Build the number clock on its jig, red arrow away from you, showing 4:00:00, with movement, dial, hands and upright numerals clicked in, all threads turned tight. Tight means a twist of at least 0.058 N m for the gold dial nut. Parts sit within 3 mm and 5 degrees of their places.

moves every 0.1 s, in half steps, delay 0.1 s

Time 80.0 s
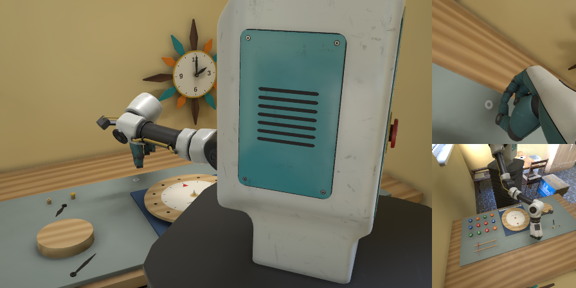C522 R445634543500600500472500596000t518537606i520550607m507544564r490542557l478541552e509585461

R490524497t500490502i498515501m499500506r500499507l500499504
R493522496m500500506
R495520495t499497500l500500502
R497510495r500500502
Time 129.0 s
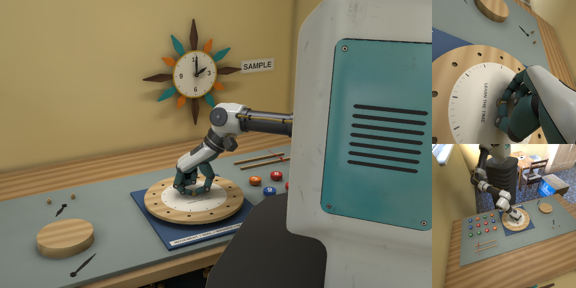C522 R485637506501600500400501500001t518534606i519557608m507544565r490542559l478541553e571575461

R502498494502582501500
R502498494502584501500m500501498r500501498l500500499
R502498494502590501500
R502500494502596501500
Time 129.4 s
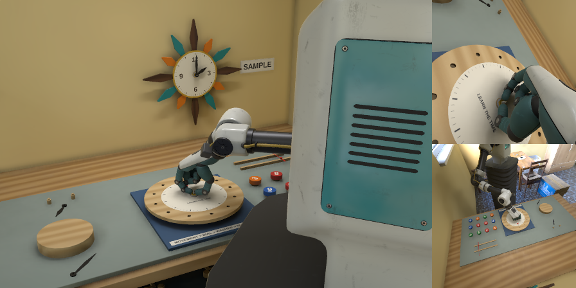C522 R486637506500600500415500553002t518534606i520557608m507545563r490543556l478541552e576581454

R502498494502610501500
R502498494502618501500
R502498492501622498500
R500498492501624498500
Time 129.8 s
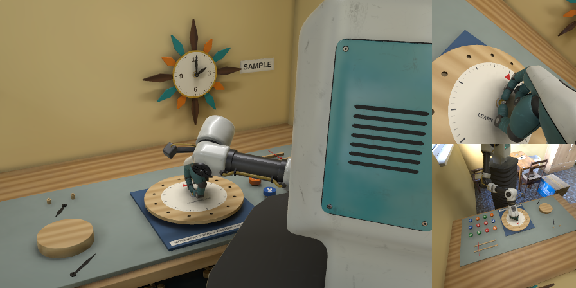C522 R486637506500600500473500596002t518534606i520557608m507546562r490543556l478541551e565594442

R500498492501624498500
R498498491502626499500
R498498493502624499500
R496498493501624498500
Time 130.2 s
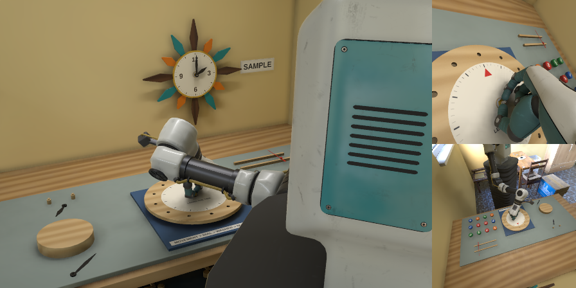C522 R487637505500600500553500585002t518535606i520557608m507546562r490543556l478541551e540597434

R496498493500624500500
R495498495500618500500
R495498495501602498500
R497496495499576498500t501507497
